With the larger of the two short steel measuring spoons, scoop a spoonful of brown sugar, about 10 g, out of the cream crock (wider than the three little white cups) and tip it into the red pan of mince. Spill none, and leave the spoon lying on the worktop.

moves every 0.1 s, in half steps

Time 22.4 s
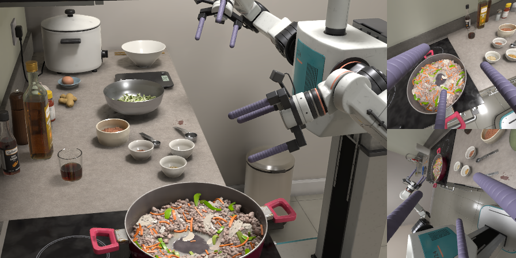C526 R518619670481551416411528537116e565634801 L526632525410543503505503600116e660666519

R502498500500500500460 L502498500500500500460
R500500502500500500460 L499498504500500500460
R493502505502502500460 L495500505500500498460
R484504507504502503460 L484502509499500496460
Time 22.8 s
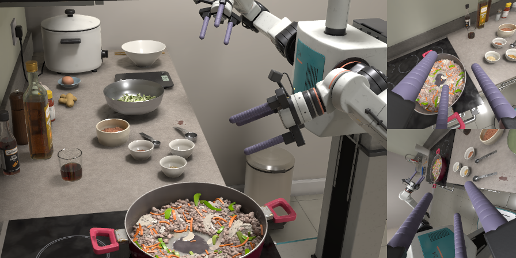C526 R517619670480551417412527538070e565634801 L525633526410544503505503600076e660665518

R474506509506502503464 L473504515499500494460
R461510513507506503500 L461506523500500490460
R450512519509508506500 L452506529501500486477
R441516521511508508500 L444508536501500484500
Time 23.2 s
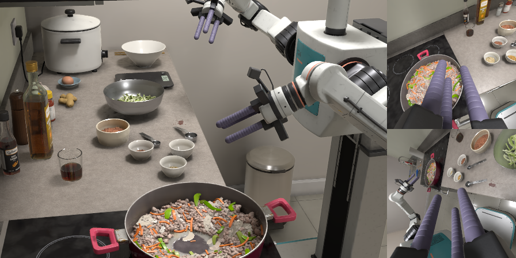C526 R507622673475556421412522543040e563632801 L515634531414552503505503600034e653654511

R437520523513508509500 L441510544499500484500
R435522522515510509500 L442510546499500484500
R434522524515512509500 L446512549499500482500
R436522525515512509500 L451512552499498482500
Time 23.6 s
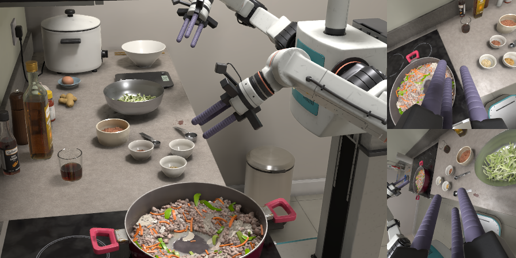C526 R492627678466562429415511551040e560629800 L502638542423563502505503600034e639633504

R434524526514512511500 L456512559499498482500
R430526527516512513500 L461514568500500480500
R425530529516512513500 L465516579500502480500e411416508
R421536532518514514500 L473516589500500478500e408420515
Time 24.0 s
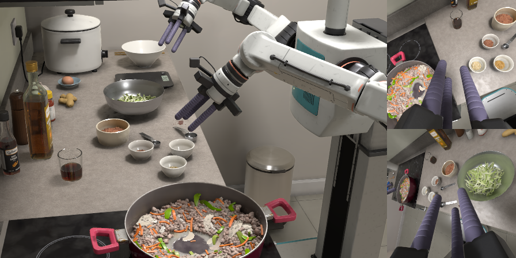C526 R476634684455566440419498559040e557627798 L494641558434575502505502600034e620613504

R416540533520516514500 L484518597501500476500e408420525
R416542533519518516500 L493516602500500478500
R418542533519518518500 L499516604500500480500
R427542533519516518500 L505516603500500480500
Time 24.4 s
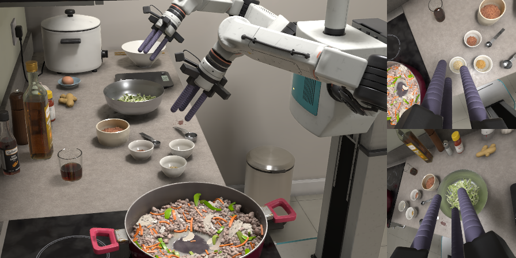C526 R457643692441568457428480566040e552624796 L492646580448585501505502600034e600596512

R434540528517516516500 L509518603502500480500
R445534524513514515500 L509520602502500480500
R455530520512512514500 L508522599500502478500
R464524518510510510500 L508528599500502478500
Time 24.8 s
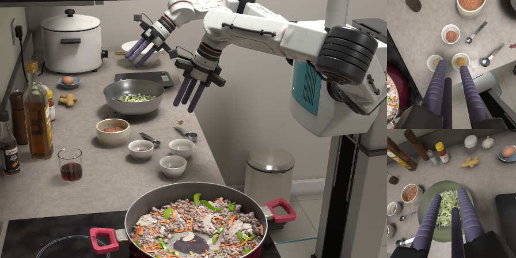C526 R445652697431566470437466570040e549622794 L494651603463593500505502600034e582585525

R473518513507506507500 L508532599500500478500
R484512507505504507500 L509542593503500476500
R493506503 L510552587503500476500
L511560580501500476500
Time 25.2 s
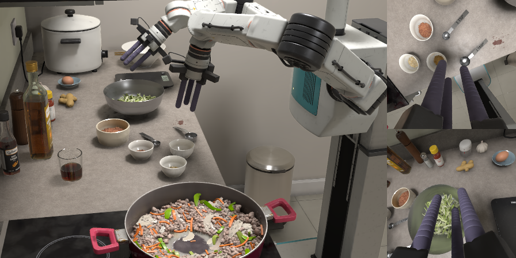C526 R441654699428564474440462570040e547622794 L495661623481598500505501600034e564583540

R502496498 L509562573500500478500
L506560564501500482500
L504556554501500484500
L500550541502500488500
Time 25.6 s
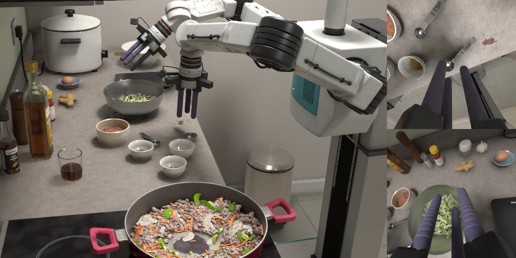C526 R441654699428564474440462570040e547622794 L496675637495600499505501600034e550588554

L498546532501500492500
L497542524501500494500
L497536518501500496500
R502498498 L498526510500500498500
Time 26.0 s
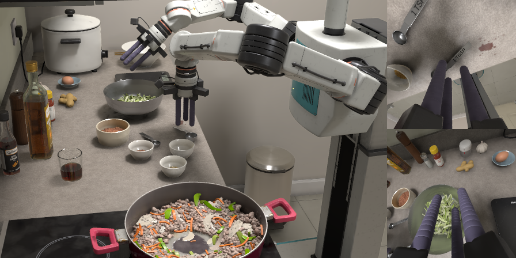C526 R441654699428564474440462570040e547622794 L495684642500600500505500600034e543594560

L501514504
L502504500
hold
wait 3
R504496499 L505496497
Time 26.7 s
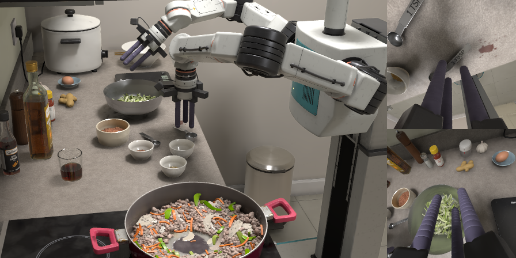C526 R441654699428564474440462570040e547622794 L495685643500600500505500600034e542595560

R505494497
hold
hold
hold
L502502498
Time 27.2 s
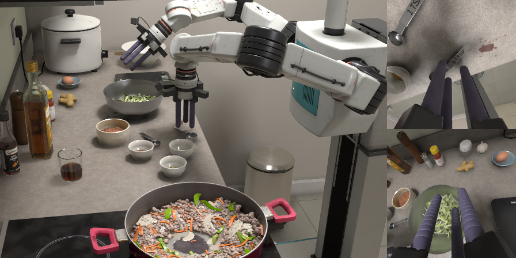C526 R441654699428564474440462570040e547622794 L495685642500600500505500600034e542595560

R504498499 L502508498
L502516498
L500522498
L500524498
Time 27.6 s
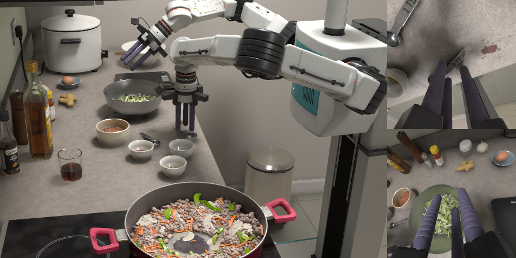C526 R442654699428564474440462570040e547622794 L495688642500600500505500600034e541597560

L502522498
L504516499
L504510499
L502504498
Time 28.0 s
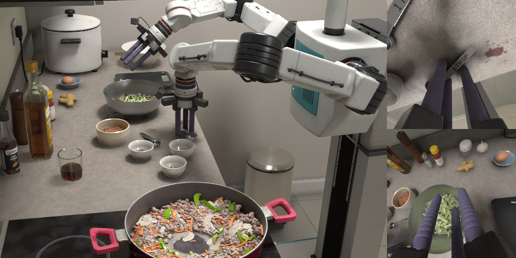C526 R442654699428564474440462570040e547622794 L495692642500600500505500600034e541599560

hold
L502502498500500500485
hold
hold
hold
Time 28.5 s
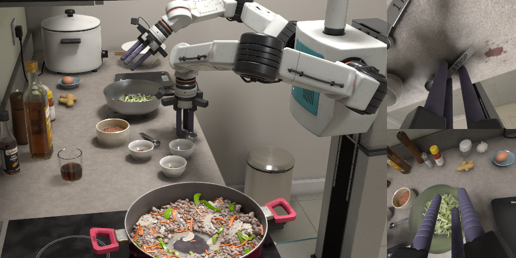C526 R442654699428564474440462570040e547622794 L495692642500600500505500600022e541599560

L502502498500500500500
hold
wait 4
L500494498500500500490
L500486498
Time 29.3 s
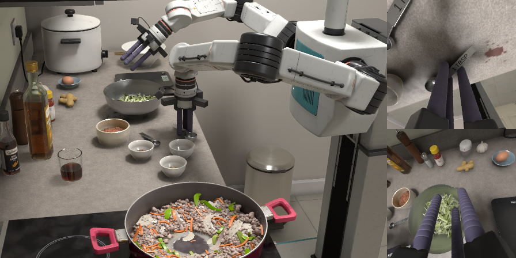C526 R442654699428564474440462570040e547622794 L495692642500600500505500600022e541599560

L498472500
L494458499504498503500
L484448499507494507500
L470446498510492512500
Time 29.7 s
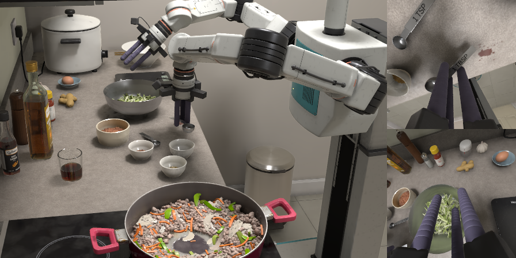C526 R442654699428564474440462570040e547622794 L492683642496600503502497600021e543596559

L456444498515488517500
L444444495518484522500
L440448495522484524500
L440454495524484523500
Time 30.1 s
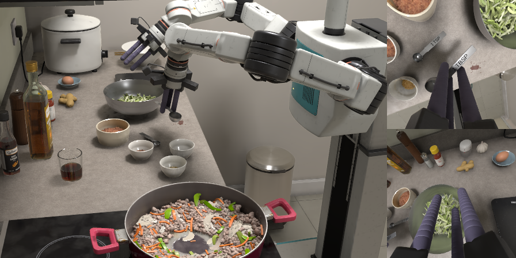C526 R442654699428564474440462570040e547622794 L479671642480597517492482598021e546595552

R503498493 L438462494524484523500
R505498485 L438470494526484523500
R508498471500498502500 L440476493526484521500
R508498457500496502500 L443478491526484521500
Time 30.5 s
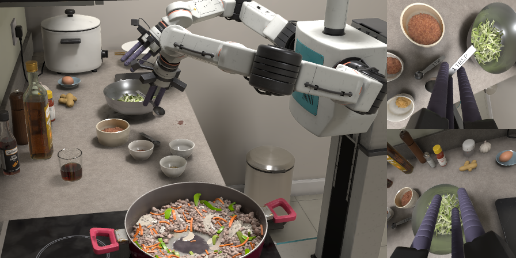C526 R442654695428564473440462570040e545621793 L465665641463587531485461591021e549601544

R511500443500494502500 L443478491528484522500
R513500429500492502500 L443480491529486520500
R516500416497490504500 L443480489529486520500
R518500404497490506500e449476458 L445482488531486520500
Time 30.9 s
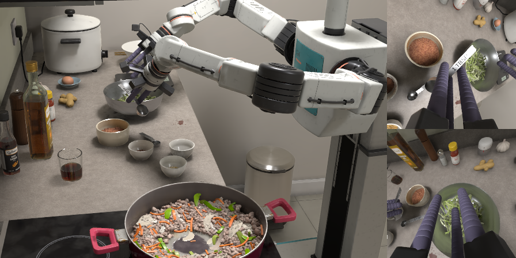C526 R444655678429562468436461566040e538615787 L452661639447573543482440578021e550609538

R519502398497488506500e443476446 L447482488531488520500
R520502396497488504500e442478442 L447484488531490518500
R519500400497490504500 L447486488531490518500
R520504404497490506500 L450494486531490518500
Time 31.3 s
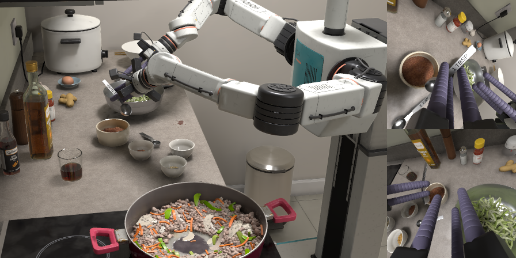C526 R448655656430559461432460562040e525610775 L439659637435554554486422561021e551620534

R518514416497490506500 L454504487530492516500
R513524429499492504500 L459512490528492513500
R510538445499494504500 L469516492522494512500
R510548459497494504500 L477514494517496509500
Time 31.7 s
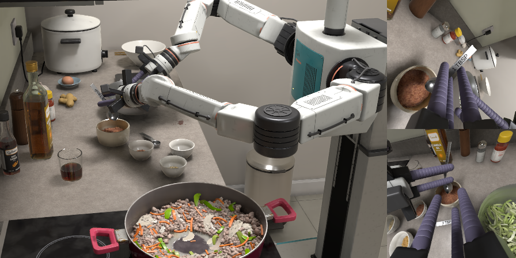C526 R450663641430557457430459558040e517608764 L431662635428537559490411544021e551633533

R510548471 L487510495511498506500
R508540479 L492504499507498503500
R505528487500498502500 L498500500
R503516493
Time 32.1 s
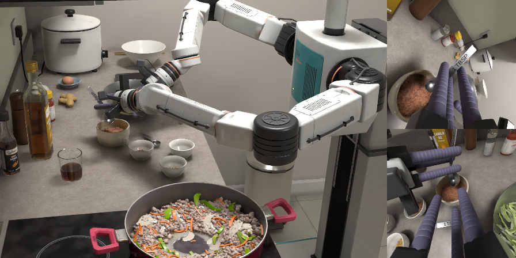C526 R451671637430556455430458557040e513612760 L428663634427533560492409540021e551638533

hold
hold
L504498501
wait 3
R502498500 L504498503
